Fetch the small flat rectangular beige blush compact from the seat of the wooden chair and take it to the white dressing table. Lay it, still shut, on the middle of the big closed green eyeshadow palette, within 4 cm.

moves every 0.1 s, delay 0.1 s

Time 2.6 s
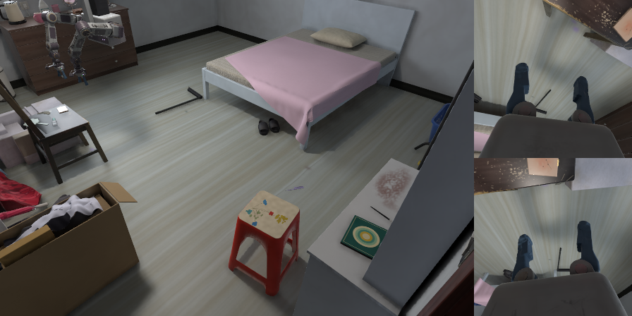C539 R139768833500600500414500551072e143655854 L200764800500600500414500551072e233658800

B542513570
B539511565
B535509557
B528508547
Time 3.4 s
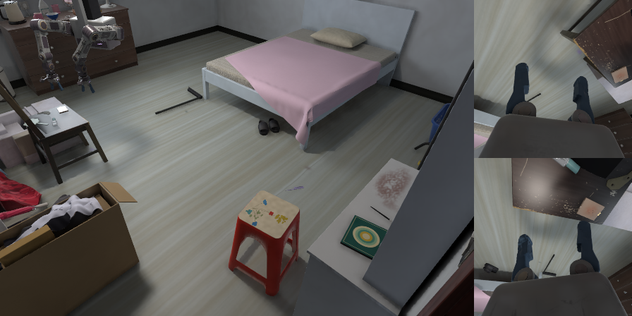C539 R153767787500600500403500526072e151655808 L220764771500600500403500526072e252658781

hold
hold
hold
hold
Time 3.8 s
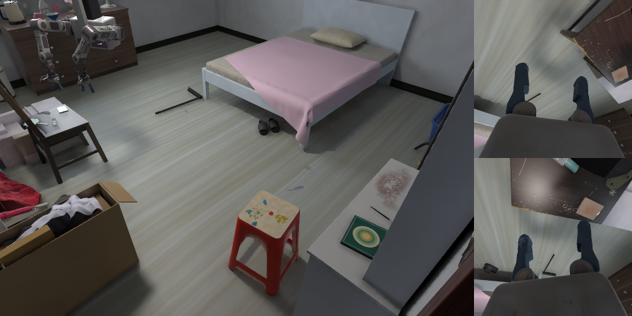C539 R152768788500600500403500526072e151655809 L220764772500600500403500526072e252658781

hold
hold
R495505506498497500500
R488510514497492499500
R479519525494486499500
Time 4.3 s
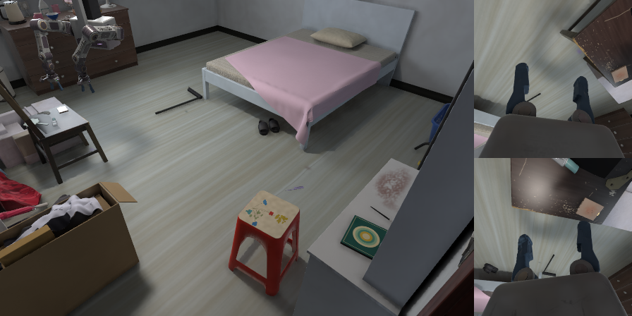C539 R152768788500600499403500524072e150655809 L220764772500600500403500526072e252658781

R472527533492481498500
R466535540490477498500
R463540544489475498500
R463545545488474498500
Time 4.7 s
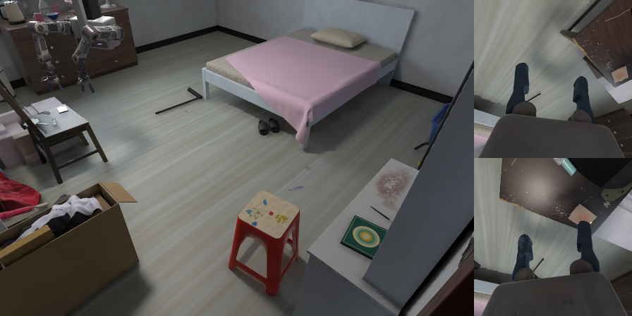C539 R141779801504599489400504498072e140664811 L220764772500600500403500526072e252658781

R463548544487473498500
R465552541487473498500
R468555538487473498500
R473558532488473498500
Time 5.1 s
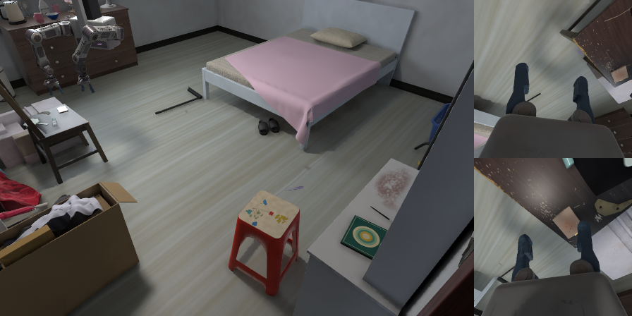C539 R131794813511597479404505471072e127684818 L220764772500600500403500526072e252658781

R479559526488474498500
R486556518489477498500
R493550511491481498500
R498540505494487499500
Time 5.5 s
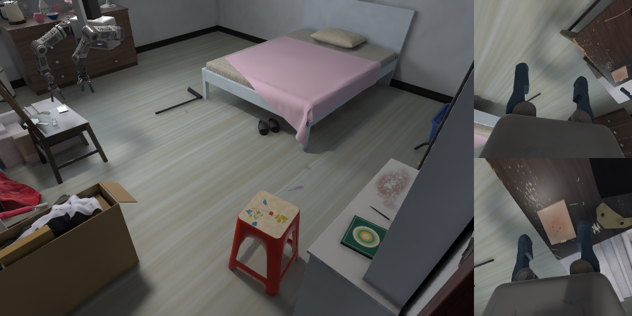C539 R124815821522593471418502443072e125707830 L220764772500600500403500526072e252658781

R501530501496492500500
R501518499
R501509499
hold
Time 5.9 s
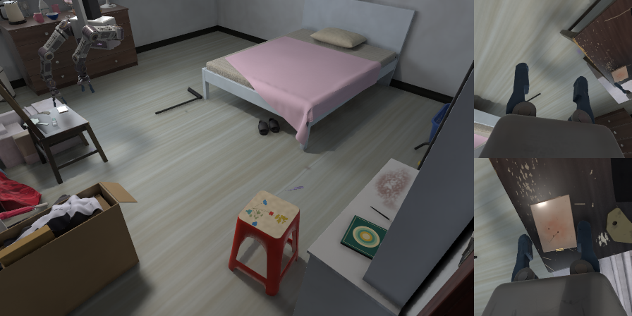C539 R124823822524592470422500437072e127716836 L220764772500600500403500526072e252658781

hold
hold
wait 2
R501505498500501500500
R502510496
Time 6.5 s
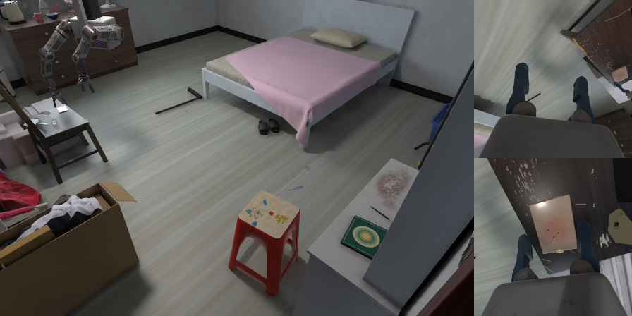C539 R124824821524592469422500437072e128716837 L220764772500600500403500526072e252658781

R503514496500502499500
R502515496
R501515497
R500514499
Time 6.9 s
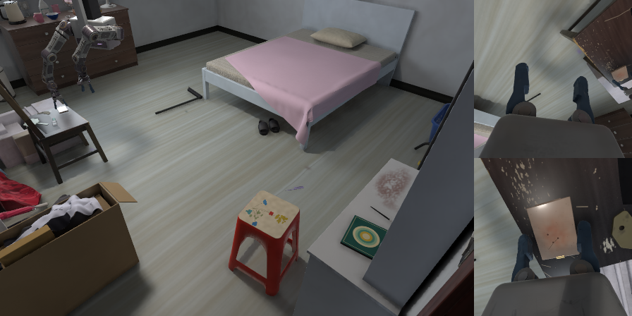C539 R125828820524592469421500439072e130722842 L220764772500600500403500526072e252658781

R500510500
hold
hold
R499501500500500500460
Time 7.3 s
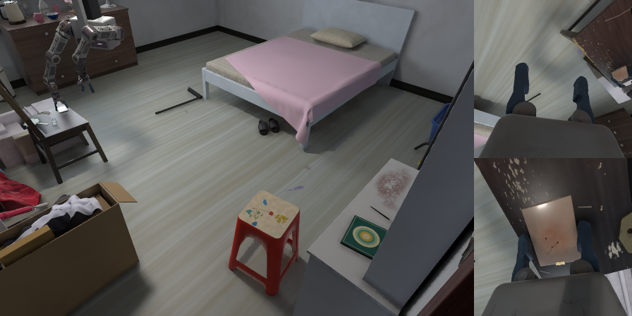C539 R125831820524592469421500439072e132725845 L220764772500600500403500526072e252658781

R500500500500500500490
R500500500500500500460
R500500500500500500490
R500500500500500500490
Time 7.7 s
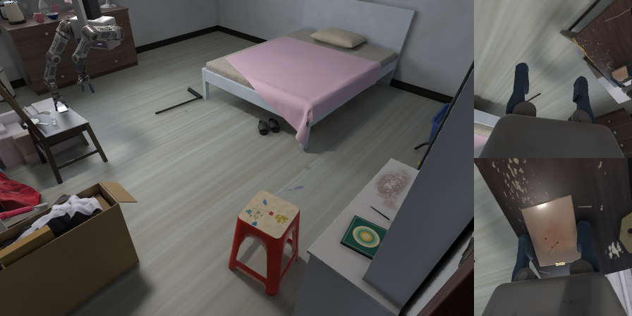C539 R125831820524592469421500439071e132726846 L220764772500600500403500526072e252658781

R500500500500500500490
hold
hold
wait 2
R500493500
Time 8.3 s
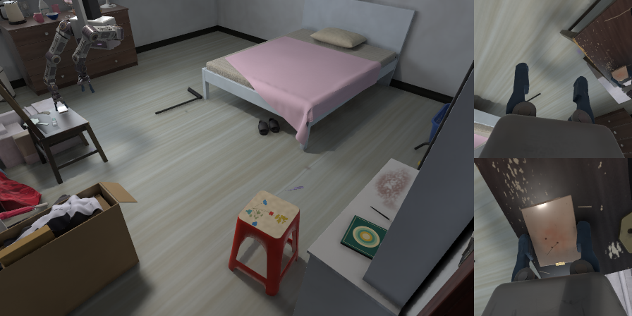C539 R125831820524592469421500439071e132726846 L220764772500600500403500526072e252658781

R499483500
R498470498500504500500
R496459497501508500500
R494451497501514500500
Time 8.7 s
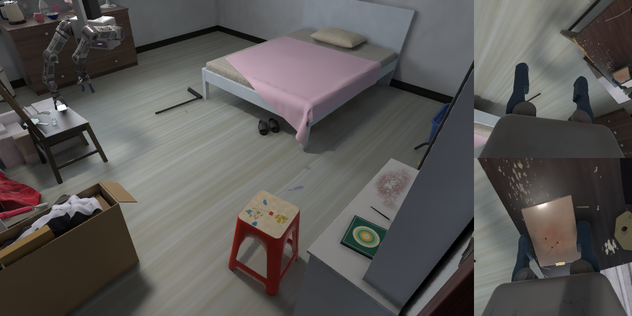C539 R124823819523592468419500442071e128716836 L220764772500600500403500526072e252658781

R493448496501519500500
R491447495500522500500
R490447494500524499500
R488448493500524499500
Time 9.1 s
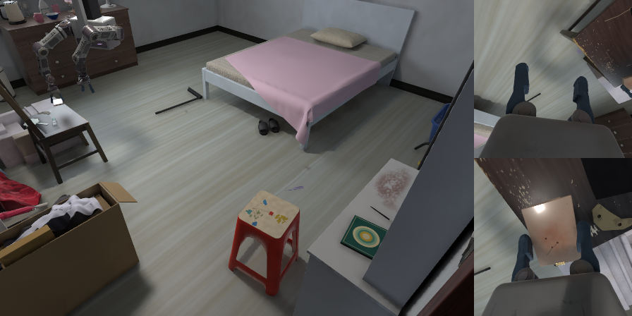C539 R122808818515592465409499459071e122697827 L220764772500600500403500526072e252658781

R486448492500525499500e484444499
R484449491500525500500
R483449491500525500500
R481450490499525500500
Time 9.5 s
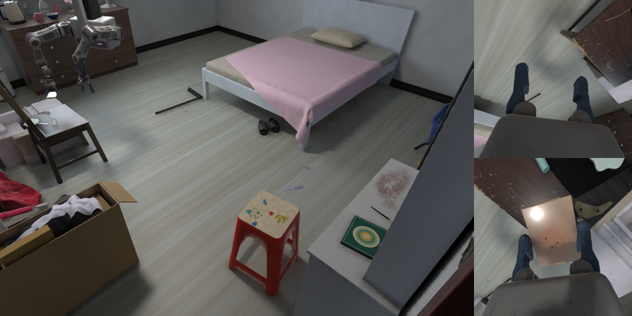C539 R117791816505592462401500486071e117679827 L220764772500600500403500526072e252658781

R479451489499525500500
R477452488500525500500
R475453488500525500500
R473453487500525500500
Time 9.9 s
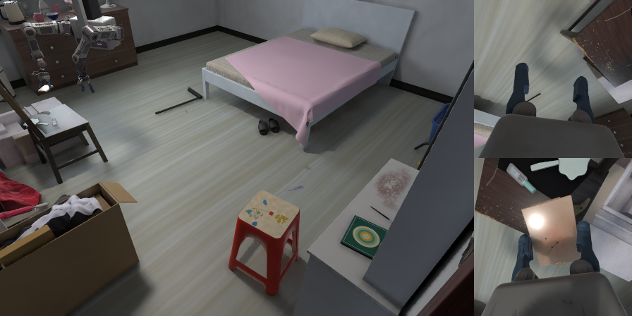C539 R109772812493592462402500518071e118662829 L220764772500600500403500526072e252658781

R472454487500525500500
R470455486500525500500
R469457486500525500500
R467458485500526501500
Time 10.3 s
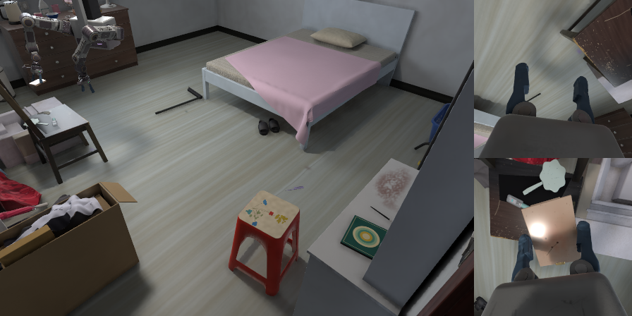C539 R100758808483592465410500544071e122648831 L220764772500600500403500526072e252658781

R465459485500526501500
R463461483500525501500
R462465483500524501500
R465471485500522500500
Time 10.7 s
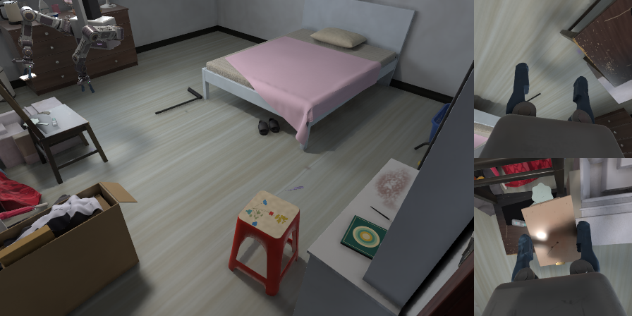C539 R088745803473592472427500568071e126640833 L220764772500600500403500526072e252658781

R470478487500518500500
R480486491500512500500
hold
R496497499500502501500
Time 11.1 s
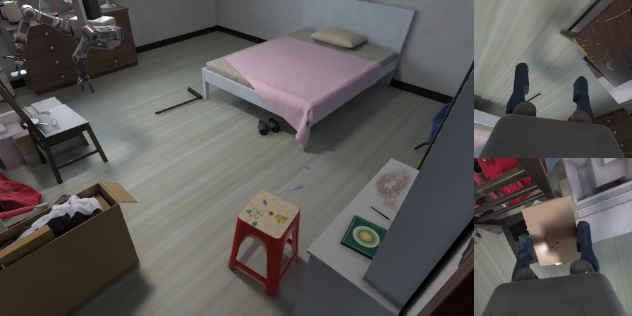C539 R080739799470592476438500579071e127639833 L220764772500600500403500526072e252658781

hold
R500500500
hold
hold
B500504500
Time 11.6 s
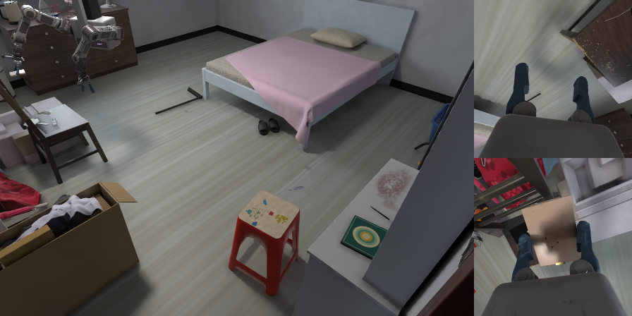C539 R080739799469592477439499579071e127639833 L220764772500600500403500526072e252658781

B501508500
B502512500
B503516500
B504520500
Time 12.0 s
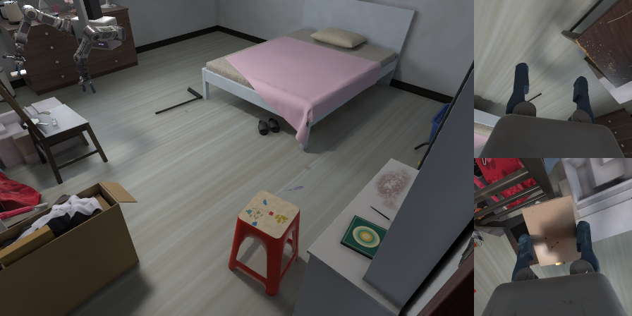C539 R084739797469592477439499579071e132639831 L224764770500600500403500526072e257658779

R501500500 B505524500
B505528500
B506532500
B506536500
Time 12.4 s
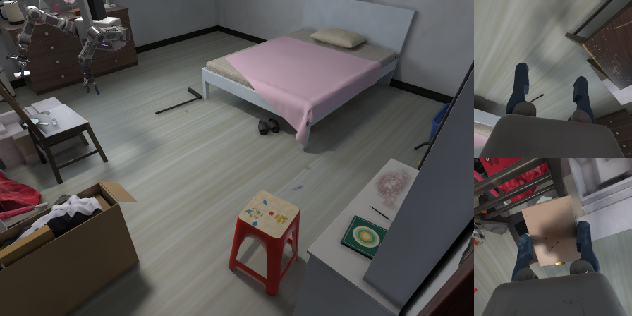C539 R095739792469592477439499579071e143639825 L236764765500600500403500526072e268658773

B507539500
B507542501
B508545501
B509549500
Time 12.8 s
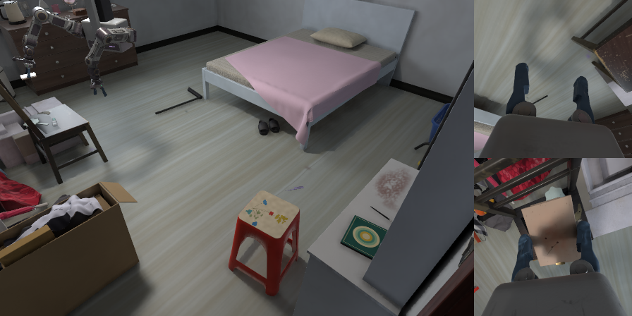C539 R112739784469592477439499579071e160639817 L253764757500600500403500526072e285658766

B510552500
B510555500
B510557500
B510559500
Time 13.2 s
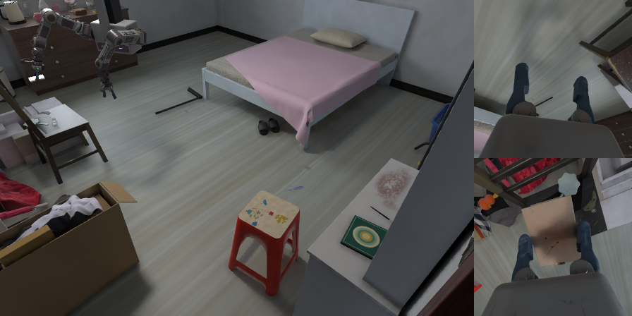C539 R135739773469592477439499579071e182639807 L275764746500600500403500526072e307658755

B511562501
B512564501
B512566500
B512568500
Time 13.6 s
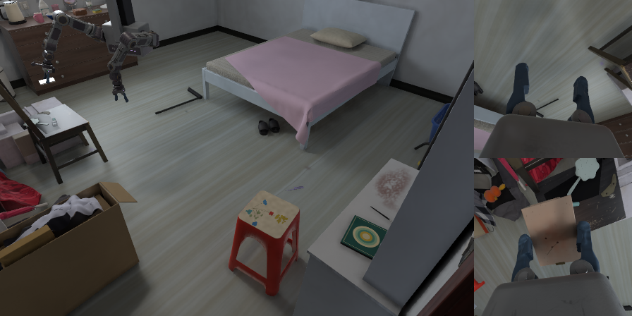C539 R164739759469592476439499579071e208639794 L304764732500600500403500526072e333658743

B512570500
B513571501
B513571501
B513572500
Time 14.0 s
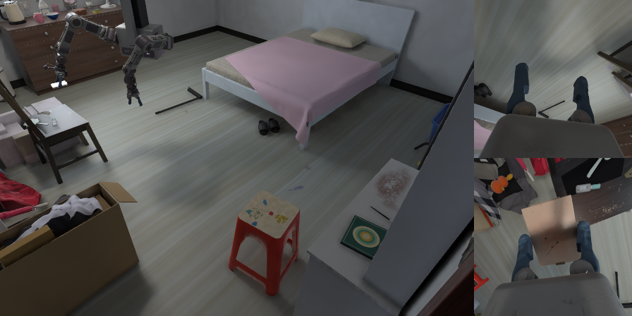C539 R190739747469592476439499579071e237639781 L330764720500600500403500526072e362658729

B513573500
B513573500
B513573501
B513574501
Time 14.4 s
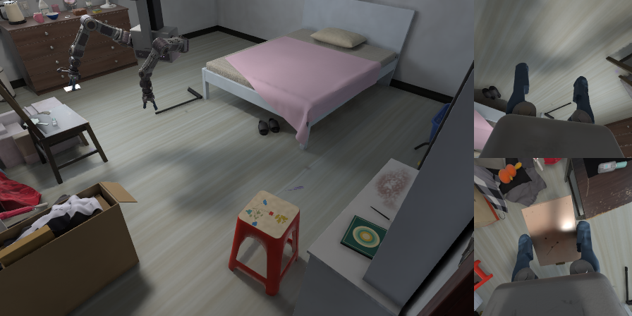C539 R219739733469592476439499579071e266639767 L360764706500600500403500526072e392658716

B513573500
B513572500
B513572501
B513571501
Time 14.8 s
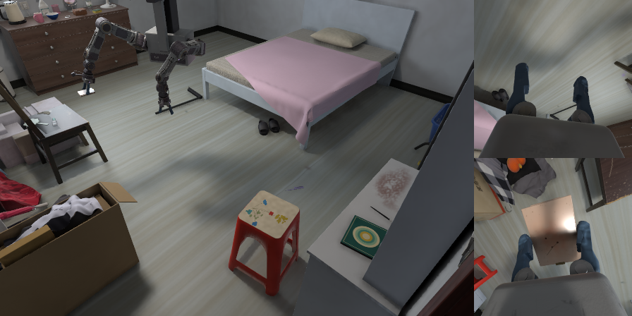C539 R249739719469592476438499579071e296639753 L389764693500600500403500525072e422658702

B513570500
B512568500
B512566500
B511564500
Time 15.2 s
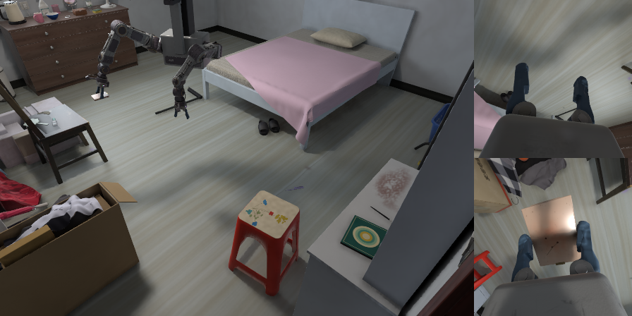C539 R280739704469592476438499579071e324639740 L421764678500600500403500525072e449658689

B511562500
B511560501
B510558501
B510555500
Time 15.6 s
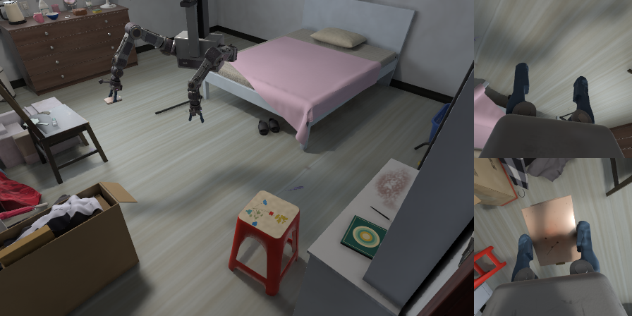C539 R305739693469592476438499579071e349639728 L445764667500600500403500525072e474658678

B510552500
B509549500
B508546500
B507543500
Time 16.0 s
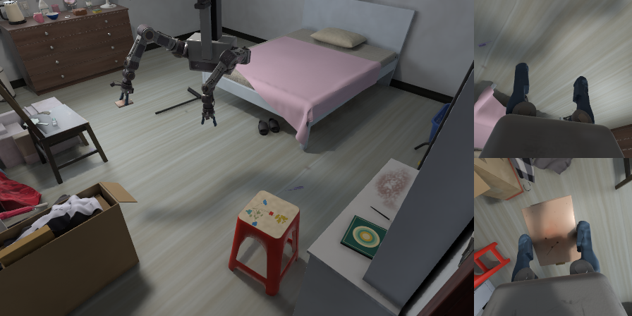C539 R322739685469592476438499579071e369639719 L463764659500600500403500525072e495658668

B507540501
B507536501
B506532500
B505528500
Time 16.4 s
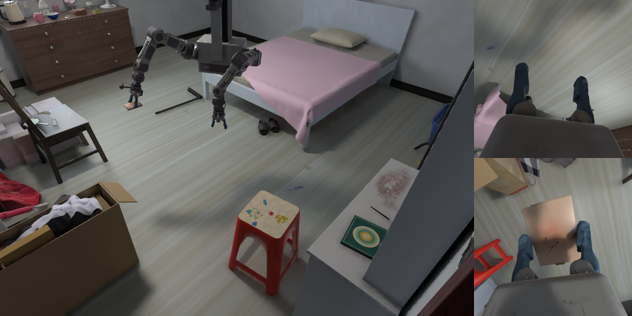C539 R337739677469592476438499579071e384639712 L478764652500600500403500525072e510658661

B504525500
B504521500
B503517500
B502512500
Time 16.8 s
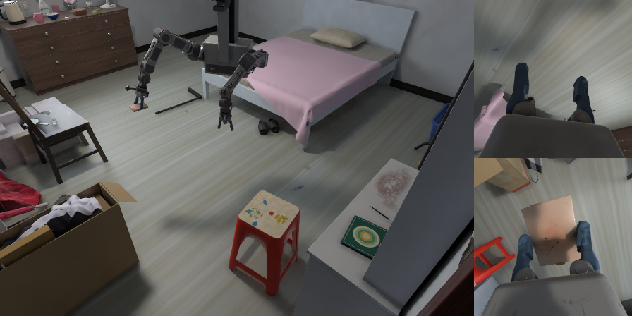C539 R347739673469592476438499579071e393639708 L487764647500600500403500525072e519658657

B501508500
B501504500
B501501501
B504499506
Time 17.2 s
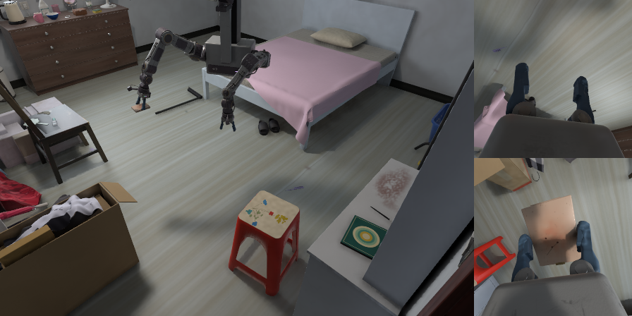C539 R348739672469592476438499579071e395639707 L489764647500600500403500525072e521658656

B508497512
B513494518
B517493524
B521491530
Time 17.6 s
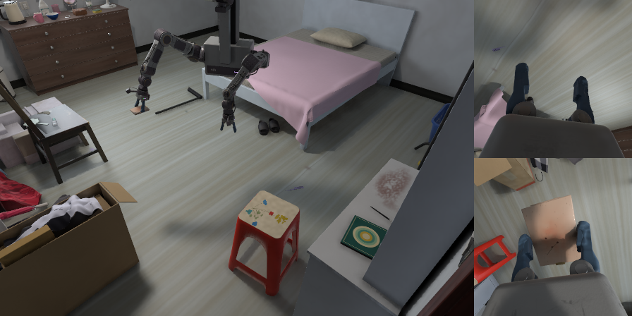C539 R348739661470592475434499575071e393639697 L490764642500600500402500520072e522658653

B525490536
B529488541
B533487546
B537486551
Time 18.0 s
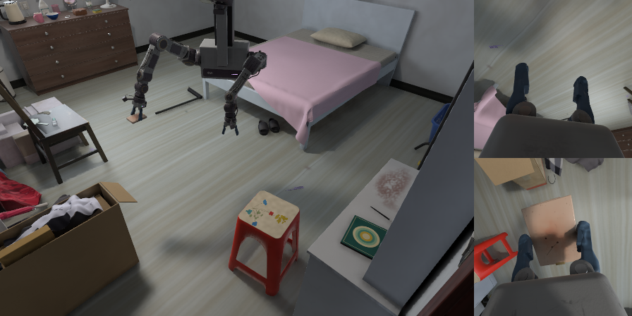C539 R352739628474592471424499565071e391639674 L495764630500600500400500506072e524658647

B540485556
B543483561
B546482565
B549481568
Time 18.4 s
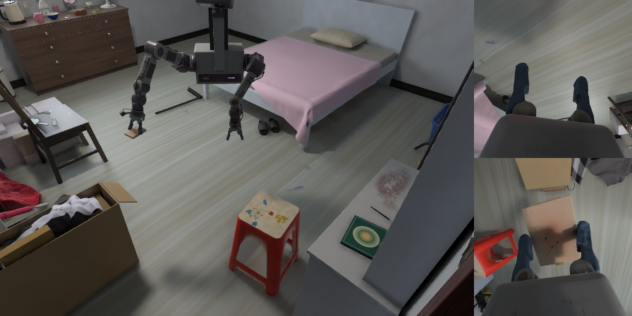C539 R362739592479592467414499552071e394639640 L503764617500600500401500489072e529658637

B551481572
B553481575
B555480578
B557479580
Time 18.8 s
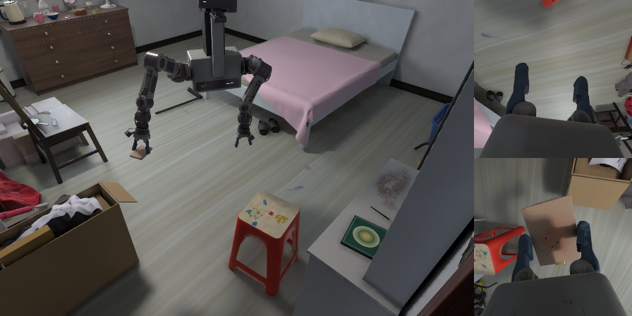C539 R386739545487592463405499531071e406639599 L517764602500600500406500467072e538658627

B559478581
B560478582
B560479584
B560479584
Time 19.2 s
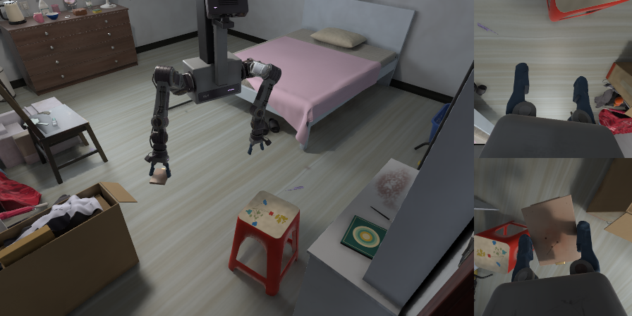C539 R423739500497592461400499506071e429639558 L536764588500600500417500444072e550658619

B560478584
B559478583
B558479582
B558479581
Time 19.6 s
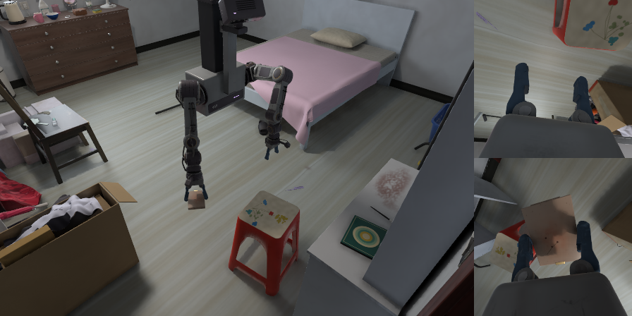C539 R472739467507592462402499480071e463639524 L558764581500600500434500425072e564658614

B557479579
B555480577
B552481574
B550481571
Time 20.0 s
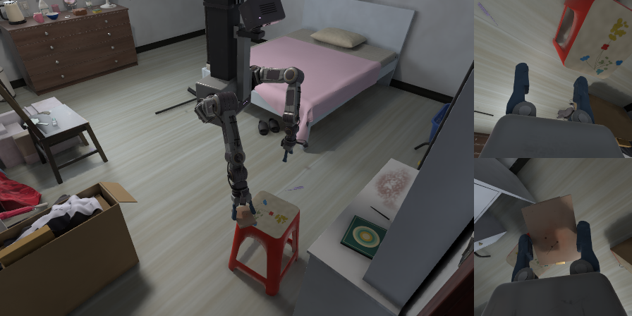C539 R523739448516592464409499458071e500639502 L580764579500600500454500411072e578658613

B548482567
B545483563
B542484559
B539485555
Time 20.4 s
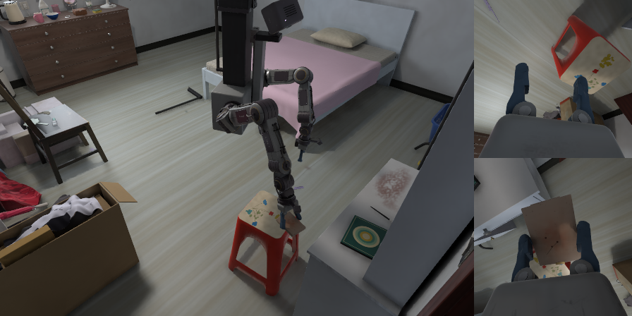C539 R568739442523592468420499441071e535639490 L598764582500600500472500404072e589658614

B535486550
B531487545
B528489539
B524490533
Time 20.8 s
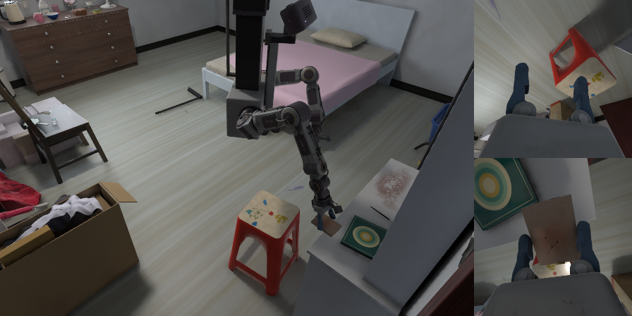C539 R603739443527592472430499429071e561639486 L611764586500600500487500401072e597658616

B520492528
B515493522
B511495516
B507497510
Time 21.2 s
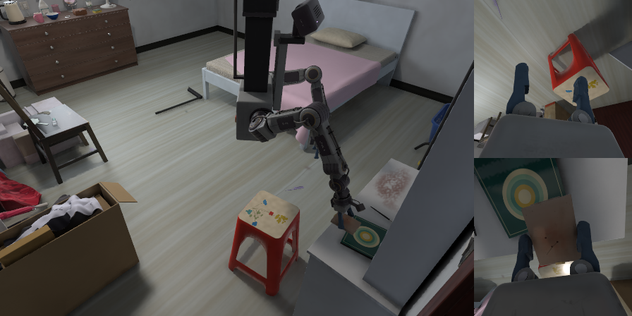C539 R616739445529592474434499425071e574639485 L616764588500600500493500400072e601658618

hold
hold
hold
hold
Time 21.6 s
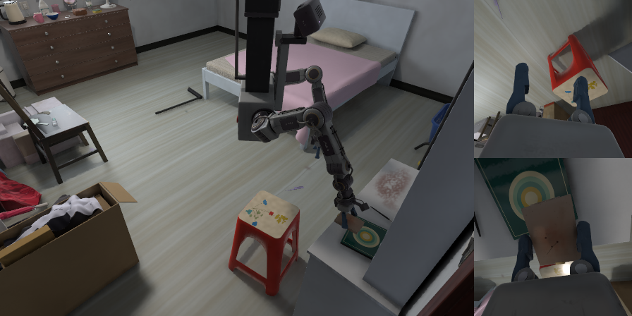C539 R617739446529592474434499425071e575639485 L616764588500600500493500400072e601658618

hold
hold
hold
R508501497
R517503494
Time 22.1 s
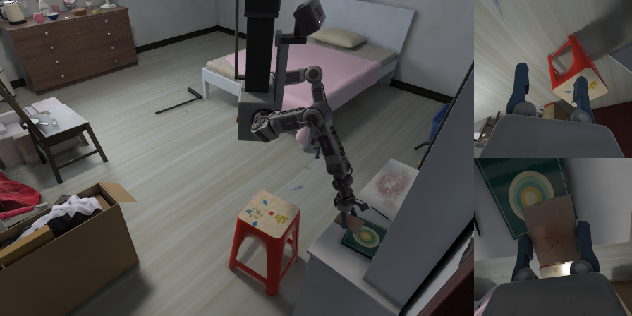C539 R618739445529592474434499425071e576639485 L617764588500600500493500400072e602658618

R528506490500499500500
R537508487
R541510485500498499500
R543512484500498499500
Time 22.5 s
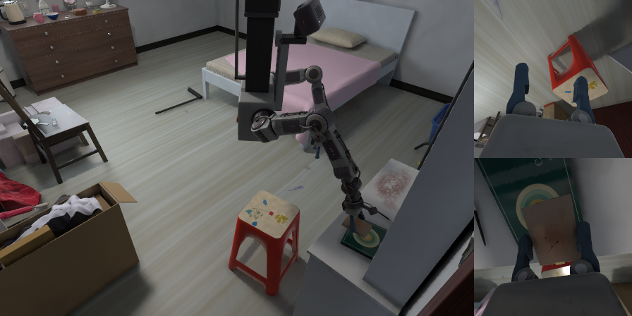C539 R629742441529592475435499424071e580647484 L617764588500600500493500400072e602658618

R542515484
R541517485
R537519487500499499500
R531521489
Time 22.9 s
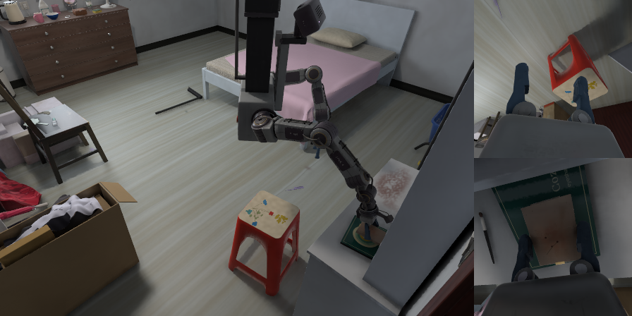C539 R644748436529592476436500423071e585662482 L617764588500600500493500400072e602658618

R522520491
R514518494
R508515496
R505512498
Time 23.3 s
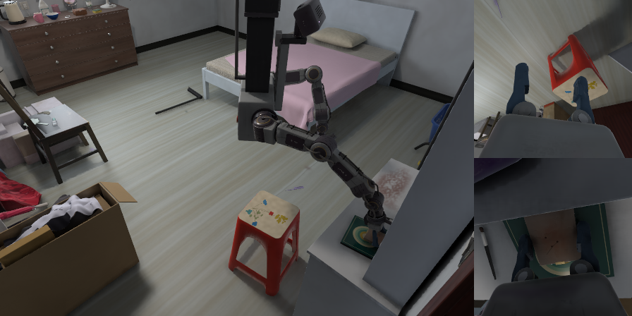C539 R648754434530592476436500423071e586675481 L617764588500600500493500400072e602658618

R502508499
hold
hold
hold
R500502500500500500514
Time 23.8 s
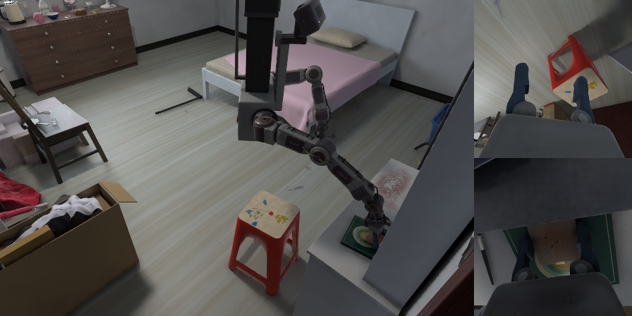C539 R649755434530592475437500423071e586678481 L617764588500600500493500400072e602658618

hold
R500501500
R500500500
R500496500
R500493500
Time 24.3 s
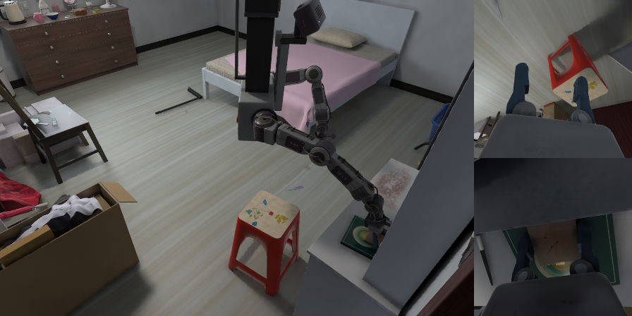C539 R649755434530592475437500423072e586678481 L617764588500600500493500400072e602658618

R500489500
R499486501
R498481502
R493473506
